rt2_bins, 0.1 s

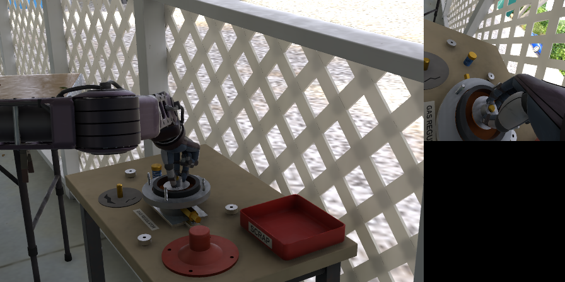R 511 -257 73, 0 -1 -100, 93 37 0, 16, tips 13 24 105, 21 53 106, 5 52 105, -8 36 47, -19 35 42. Base. Camera -300 -1114 613, 68 64 -36, 67 -74 -3

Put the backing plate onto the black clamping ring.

0 128 128 127 128 128 128 252 128 128 128 128 128 128 128 128 128 128 128 128 128 128 128 128 128 128
